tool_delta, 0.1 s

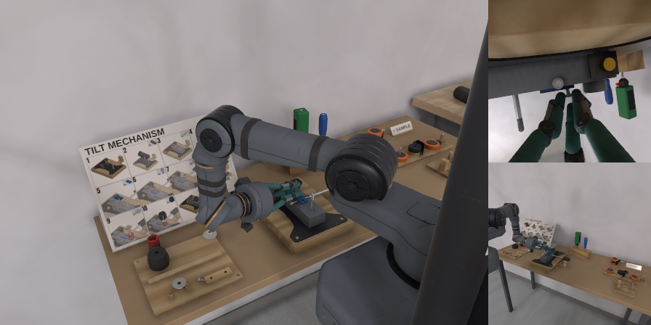R 113 676 947, 74 25 63, -65 53 55, 13. Base. Camera 772, -3 52 85, 100 5 0

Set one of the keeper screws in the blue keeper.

R502501501500501500495
